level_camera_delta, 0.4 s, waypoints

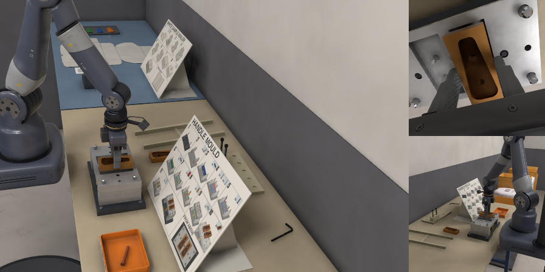R -222 772 1170, -4 100 4, 32 5 -95, 46. Base. Camera 899, 4 49 87, 100 -7 0

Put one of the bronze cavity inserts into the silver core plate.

R500506500501499501490 B500500500
